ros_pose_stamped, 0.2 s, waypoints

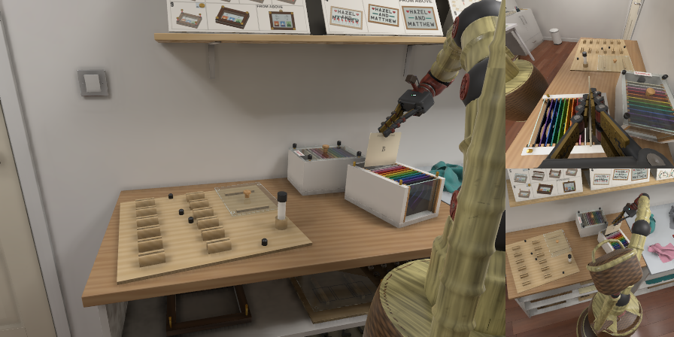R 522 -317 248, 4 80 -60, 100 -4 0, 2. Base. Camera -204 584 487, 83 -46 -32, -48 -87 0
pose: {position: {x: 0.5215, y: -0.3166, z: 0.2481}, orientation: {x: -0.646, y: -0.619, z: -0.324, w: 0.307}}
gripper: {position: 0.0017}
base: {forward: 0.0000, left: 0.0000, turn_left: 0.000}

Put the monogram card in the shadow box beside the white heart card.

pose: {position: {x: 0.5226, y: -0.3177, z: 0.2424}, orientation: {x: -0.645, y: -0.620, z: -0.326, w: 0.306}}
gripper: {position: 0.0000}
base: {forward: 0.0003, left: 0.0000, turn_left: 0.000}
